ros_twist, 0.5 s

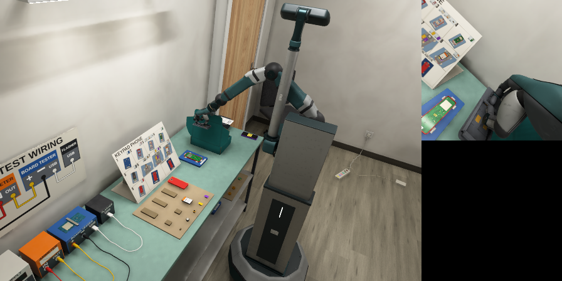R 10 649 222, -2 0 -100, -3 100 0, 0, tips 18 36 106, 19 55 108, 6 45 63. Base. Camera -1405 -77 1150, 76 35 -55, 47 -88 9

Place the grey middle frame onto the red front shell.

twist: {linear: {x: -0.020, y: 0.003, z: -0.046}, angular: {x: 0.00, y: 0.02, z: 0.00}}
gripper: {position: 0.000}
thumb: {thumb_x: 0.000, thumb_y: 0.000, thumb_z: 0.000}
index: {index_x: 0.000, index_y: 0.000, index_z: 0.000}
middle: {middle_x: 0.000, middle_y: 0.000, middle_z: 0.000}
cmd_vel: {linear: {x: 0.000, y: 0.000}, angular: {z: 0.000}}
